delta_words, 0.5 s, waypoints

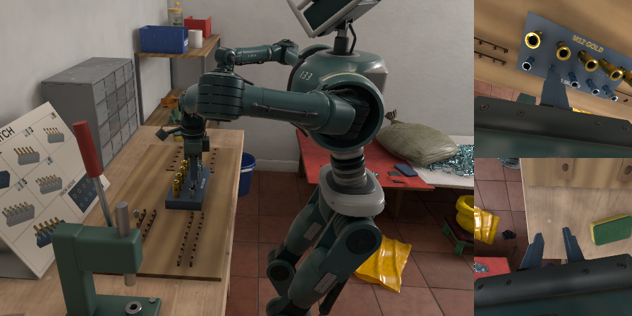R -37 465 1410, -1 100 -1, -98 -1 -20, 32. L -108 510 969, 1 100 0, -9 0 100, 0. Base. Camera 598, 1 42 91, 100 -3 0

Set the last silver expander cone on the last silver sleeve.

R left 1 tipaway 0 L left 68 up 25 near 44 cw 3 open 30 B500500500
